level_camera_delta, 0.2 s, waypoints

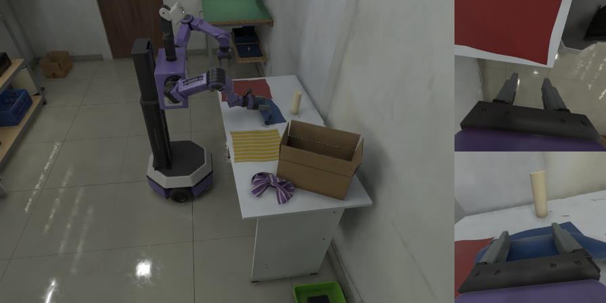R 230 1039 1560, 97 20 15, 15 1 -99, 85. L -26 1000 1967, 0 100 0, -100 0 -8, 50. Base. Camera 1102, -1 68 73, 100 1 0

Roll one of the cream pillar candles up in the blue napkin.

R521505503499500501501 L501500500
